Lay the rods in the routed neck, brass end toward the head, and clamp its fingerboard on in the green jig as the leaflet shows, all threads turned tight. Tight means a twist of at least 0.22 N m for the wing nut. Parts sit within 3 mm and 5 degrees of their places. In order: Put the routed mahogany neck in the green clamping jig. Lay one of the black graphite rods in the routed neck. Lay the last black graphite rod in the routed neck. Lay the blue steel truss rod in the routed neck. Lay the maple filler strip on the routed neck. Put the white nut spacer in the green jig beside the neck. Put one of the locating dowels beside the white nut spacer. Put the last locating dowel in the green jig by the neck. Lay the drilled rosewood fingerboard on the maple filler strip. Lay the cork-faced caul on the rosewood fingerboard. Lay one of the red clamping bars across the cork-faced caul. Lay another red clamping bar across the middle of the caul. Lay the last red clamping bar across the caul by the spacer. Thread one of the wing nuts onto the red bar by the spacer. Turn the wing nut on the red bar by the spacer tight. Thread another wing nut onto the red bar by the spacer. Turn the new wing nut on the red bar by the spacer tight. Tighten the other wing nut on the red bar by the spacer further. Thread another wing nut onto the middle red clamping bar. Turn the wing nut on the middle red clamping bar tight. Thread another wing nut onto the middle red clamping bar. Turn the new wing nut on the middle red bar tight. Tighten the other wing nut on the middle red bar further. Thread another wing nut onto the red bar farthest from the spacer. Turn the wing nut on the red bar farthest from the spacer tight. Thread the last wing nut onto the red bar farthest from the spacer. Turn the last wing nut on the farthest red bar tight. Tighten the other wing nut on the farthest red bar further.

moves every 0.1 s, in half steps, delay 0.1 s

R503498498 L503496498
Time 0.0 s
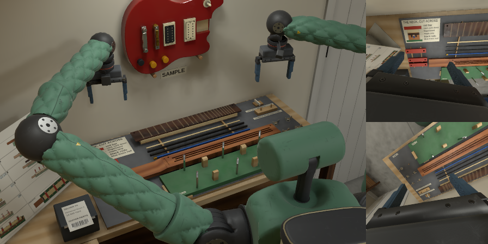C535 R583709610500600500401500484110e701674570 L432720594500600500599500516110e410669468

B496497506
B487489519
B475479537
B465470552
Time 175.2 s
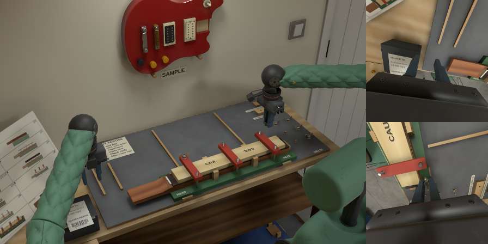C535 R578759603501600500455500589013e704702589 L422758528500600500591500542038e413736406

R411496415e405474524
R409498413e398474521
R412498416500498503500e399480519
R408498414e391478515
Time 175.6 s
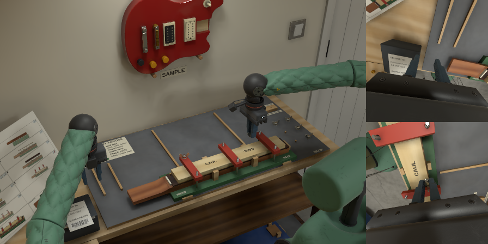C535 R559759585500600500453500588013e685696593 L422758528500600500591500542038e413735406

R410496417e390478510
R413496418500498500500e386480505
R413496418500496500500e384484502
R409486416e379480496
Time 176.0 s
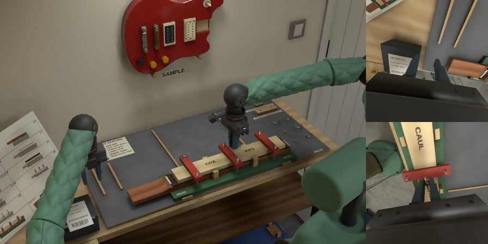C535 R540759568501600500452500588013e663690593 L422758528500600500591500542038e413735406

R410474417500498503500e384476489
R413468418e390476483
R417466420498498501500e389478479
R428474431
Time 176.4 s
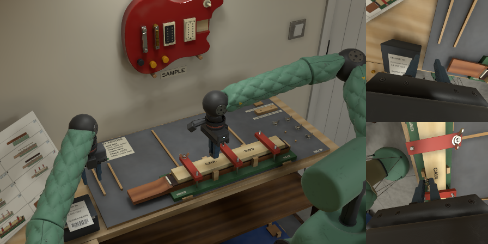C535 R522753552500600500451500587013e642684589 L422758528500600500591500542038e413735406

R441486445500498500500
R460496460
R474496472
R489500486
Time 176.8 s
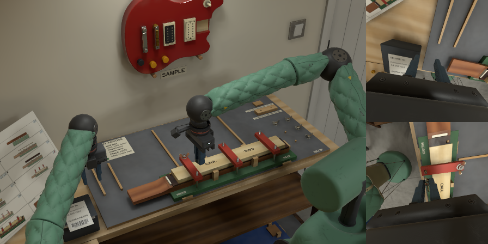C535 R512752543501600500450500587013e630682586 L422758528500600500591500542038e413735406

R498502494
R502504499
R502504499
R502504499
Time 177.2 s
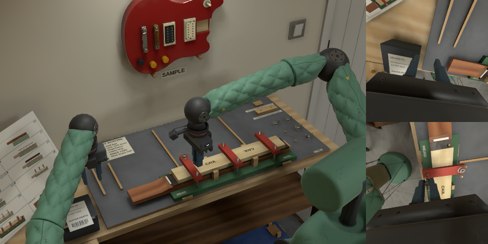C535 R511753542500600500450500586013e629682586 L422758528500600500591500542038e413735406

hold
hold
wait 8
R503508498
R502518499
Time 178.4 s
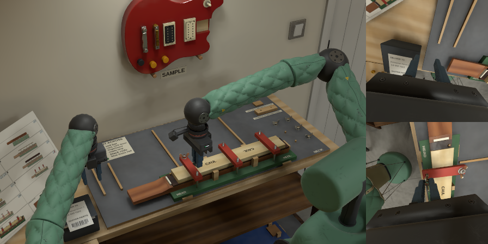C535 R511754542500600500450500586013e628683586 L422758528500600500591500542038e413735406

R503528500
R503528500e486518505
R504526499e488514504
R502518499
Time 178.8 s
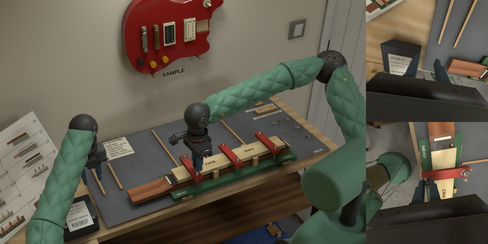C535 R511760542501600500450500586013e628685587 L422758528500600500591500542038e413735406

R502514499
R502514499501506502500
R503508498500544503500
R503502498498586501500e491470482
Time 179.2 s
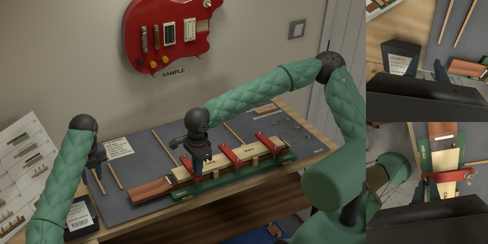C535 R511763542500600501454500589013e627685587 L422758528500600500591500542038e413735406

R503498498498610501500
R503498498500614500500
R503498498500614500500e487452462
R503498498500608500500
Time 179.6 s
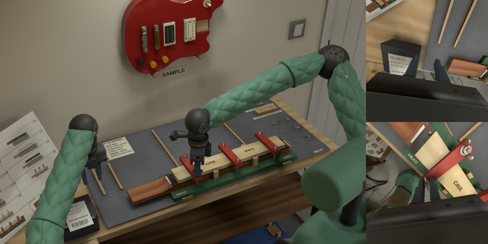C535 R511763542499600500528500596013e627673580 L422758528500600500591500542038e413735406

R503498498499568498500
R504498499500526500500
hold
R502498499500500500500
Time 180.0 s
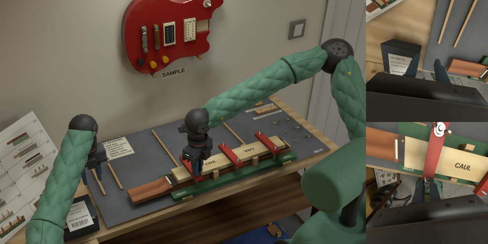C535 R511763542500600500564500577013e627669576 L422758528500600500591500542038e413735406

R502498499500500500533
hold
hold
hold
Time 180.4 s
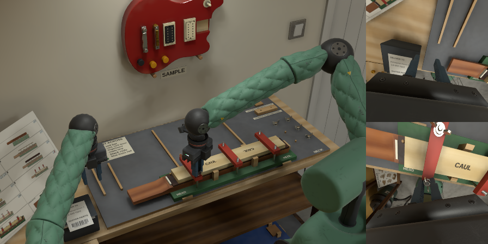C535 R511764542500600500564500577039e627669576 L422758528500600500591500542038e413735406

hold
R504496499
hold
R503490498
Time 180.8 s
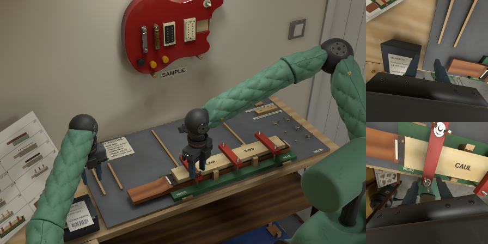C535 R511764542500600500564500577046e627669576 L422758528500600500591500542038e413735406

R502484496
R498482484
R495486466500498500500
R497492447500488500500e468496487
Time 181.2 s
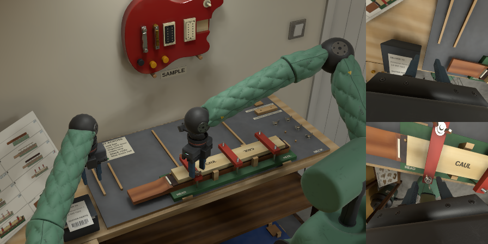C535 R510761539500600500564500577046e626668575 L422758528500600500591500542038e413735406

R501496439500480500500
R495498456500474500500
R483498480500472500500
R474498509500472500500
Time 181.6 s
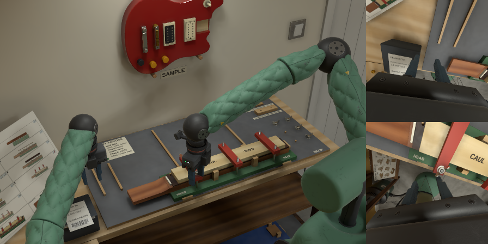C535 R508761531500600500550500587046e621668573 L422758527500600500591500542038e413735406

R475498524498472501500
R481498534498472501500
R488498541500472500500
R509498536501472502500
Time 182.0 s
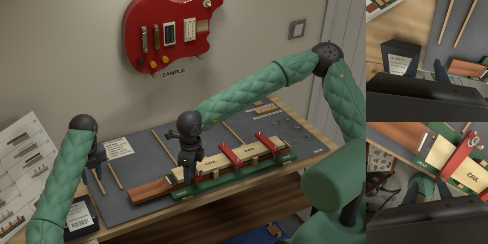C535 R504761537500600500532500595046e620674577 L422758528500600500591500542038e413735406

R528496524501474502500
R544496505501472502500
R548496491500472500500
R553498477500472500500e524508512
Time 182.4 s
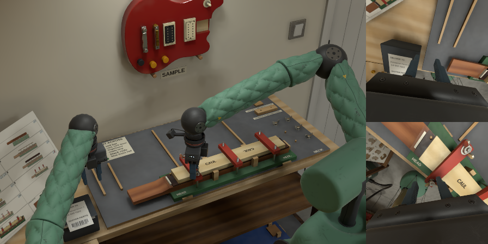C535 R510761539499600500512500599046e627677582 L422758528500600500591500542038e413735406

R550498467500474500500
R534496462500474500500
R512496463499474498500
R490498473500472497500
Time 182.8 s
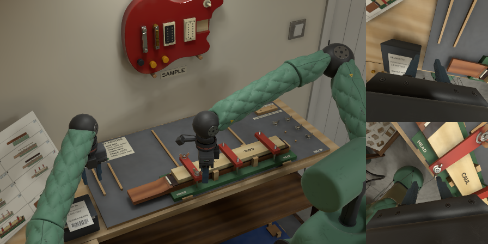C535 R517761533499600500493500600046e630677583 L422757528500600500591500542038e413735406

R475498486500472500500
R464498499500472500500
R462498509500472500500
R468498521500474500500
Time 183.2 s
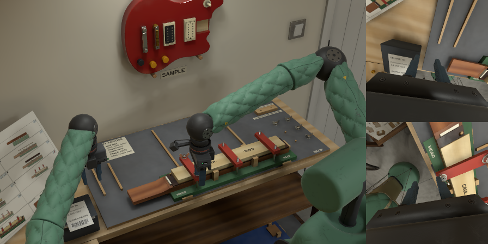C535 R510761532500600500474500596046e623681583 L422758528500600500591500542038e413735406

R484496532501474502500
R505496534500472503500
R524498532500472503500e523524520
R542498523500474500500
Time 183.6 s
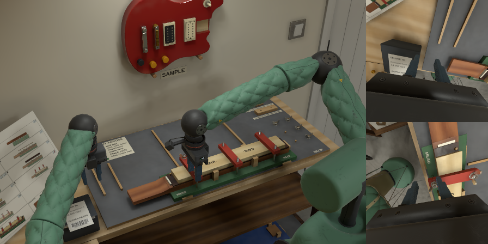C535 R509761538500600500456500590046e625685586 L422758528500600500591500542038e413735406

R549498515502474499500
R534498509502484499500
R517496502500494500500
hold
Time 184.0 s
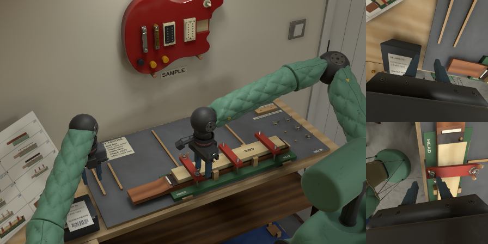C535 R516761541500600500445500583046e631687589 L422758528500600500591500542038e413735406

hold
hold
R503498498
R503498498
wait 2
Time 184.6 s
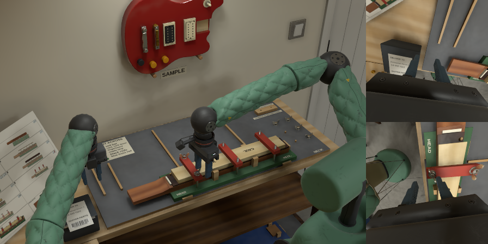C535 R516761540500600500445500584046e631687589 L422758528500600500591500542038e413735406

R524498492500490500500
R543498488500478500500
R537498480500472500500
R517498472500472500500
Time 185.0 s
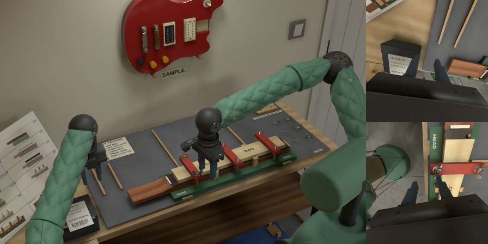C535 R521761538500600500435500576046e635688590 L422758528500600500591500542038e413735406

R493498470500472500500
R475498476500472500500
R462498483500472500500e449516496
R459498488500472500500e446516495
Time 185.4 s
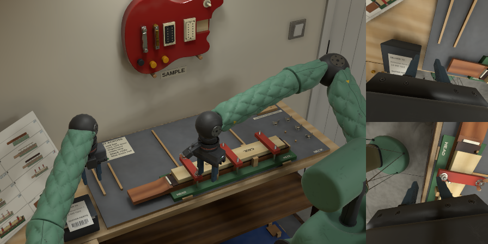C535 R517761534500600500422500562046e629689590 L422758528500600500591500542038e413735406

R465496506500472500500
R481496524498472501500
R502496539498472501500
R516498538500474500500
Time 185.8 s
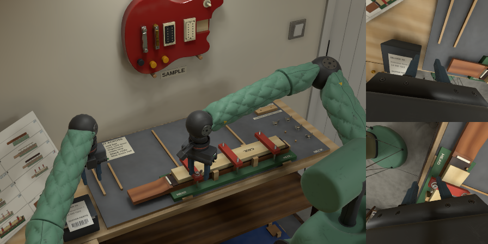C535 R512761537500600500411500545046e626693591 L422758528500600500591500542038e413735406

R506500528500484500500
R489502518
R486510508
R496516501
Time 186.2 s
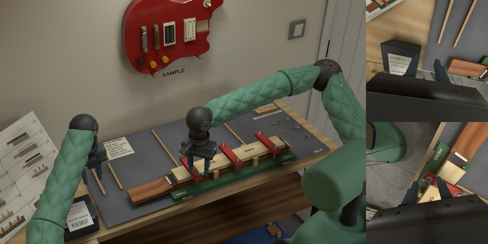C535 R511762542500600499408500539046e627696592 L422758528500600500591500542038e413735406

R502512499
R503502498501500502460
R503496498501500502460
R503496498500500500460
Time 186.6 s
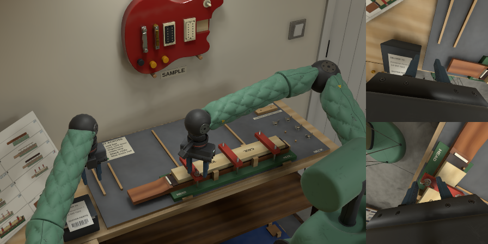C535 R511764542500600500408500539029e626697593 L422758528500600500591500542038e413735406

R502498499500500500471
hold
hold
R503498498500508500500
R503498498500546500500e493484490
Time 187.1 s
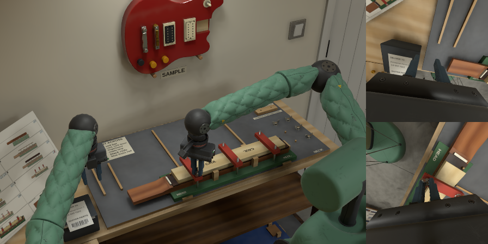C535 R511764542500600500408500539012e626697592 L422758528500600500591500542038e413735406

R503498498500590500500
R503498498500612500500e493456478
R503498498500620500500
R503498498500618500500e491450472
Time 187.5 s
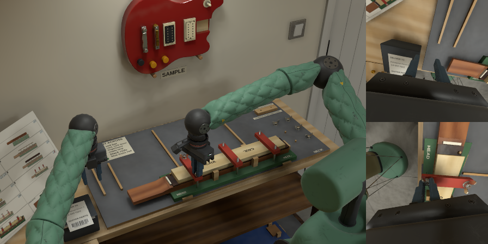C535 R511764542500600500448500586012e627687588 L422758528500600500591500542038e413735406

R503498498500620500500
R503498498500618500500
R503498498500620500500e487446462
R503498498500622500500
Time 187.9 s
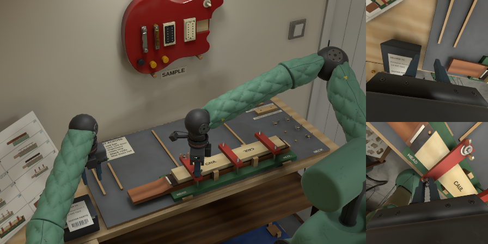C535 R511764542500600500529500596012e627675581 L422758528500600500591500542038e413735406

R503498498500612500500
R503498498500574500500
hold
hold
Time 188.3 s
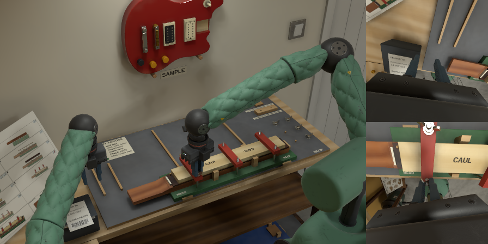C535 R511764542500600500580500560013e627667575 L422758528500600500591500542038e413735406

hold
R503498498500504500517
Re486504498
hold
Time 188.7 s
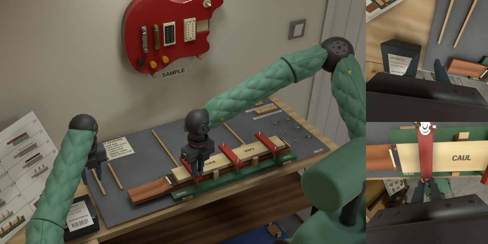C535 R511764542500600500581500559030e626667575 L422758528500600500591500542038e413735406

hold
R504492499
R504486499
R503478498
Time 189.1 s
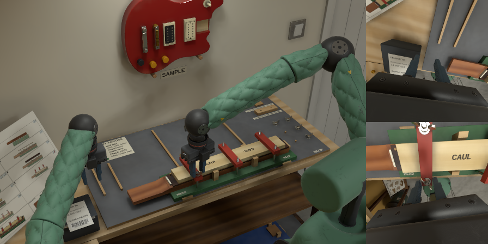C535 R511763542500600500581500559030e627666574 L422758528500600500591500542038e413735406

R502474499
R501476502500498500500
R500482507500494500500
R494488519500486500514
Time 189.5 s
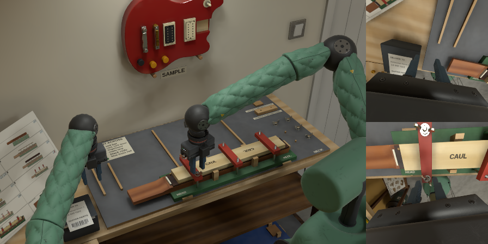C535 R511759542500600500580500560030e628665574 L422758528500600500591500542038e413735406

R487494532500476500500
R481498547500462500500
R473498560500452500500
R470498570500446500500e477556532
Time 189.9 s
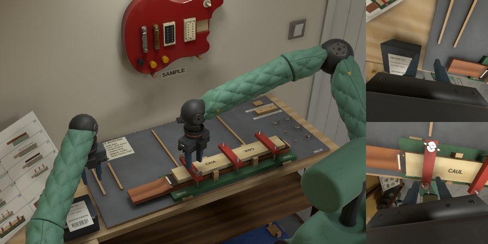C535 R506758552500600500562500578044e627673579 L422758528500600500591500542038e413735406

R472496566500448500500
R477496555501456502500
R481496542501466502500
R491498524500480500500
